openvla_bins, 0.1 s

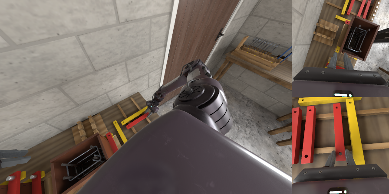R 12 155 876, -45 75 48, -58 -66 48, 31. L -435 212 344, 16 42 89, 77 51 -38, 21. Base. Camera 812, 0 -60 -80

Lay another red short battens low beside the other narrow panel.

128 128 129 129 128 128 0 128 128 128 128 128 128 48 128 128 128
